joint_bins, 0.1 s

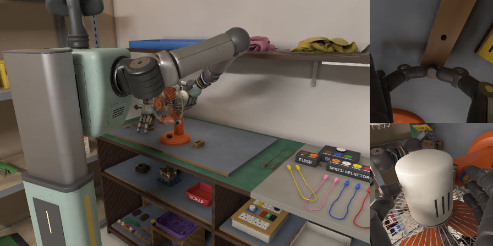R joints -65 138 46 94 -4 34 -90, 632 -78 1025, 14 80 -58, -17 -56 -81, 100, tips 0 -57 145, 23 55 146, 0 60 146, -23 56 146. L joints 90 6 -123 41 -67 24 -51, 688 161 815, 0 0 -100, 100 -1 0, 10, tips 0 15 128, 23 -89 140, 0 -12 130, -23 -79 145. Torso joints 711. Base. Camera -673 -732 1369, 85 41 -31, 43 -90 -2

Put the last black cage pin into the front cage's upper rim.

133 124 125 129 126 132 127 197 128 128 128 128 128 128 128 126 128 128 128 128 130 129 129 131 126 128 128 0 128 128 128 128 128 128 128 128 128 128 128 128 128 128 128 128
